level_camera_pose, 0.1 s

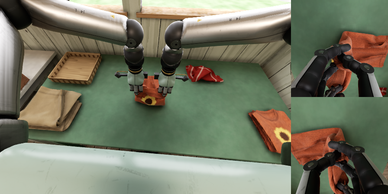R 97 498 353, 0 100 -1, -6 -1 -100, 0, tips 0 -5 139, 23 -13 139, 0 11 150, -23 -12 141. L -44 496 363, 0 100 -1, 6 1 100, 0, tips 0 4 141, 23 13 140, 0 -14 148, -23 7 143. Base. Head 5 57. Camera 653, 0 84 54, 100 0 0
R524625338500600499494499400000t500500500i500500500m500500500r500500500 L489624341500600499506501600000t500500500i500500500m500500500r500500500 B500500500 E500500

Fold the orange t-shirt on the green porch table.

R525625343500600499494499400000t500513492i500500499m500476489r500499499 L489625345500600500506500600000t500484491m500521491r500507496 E500499
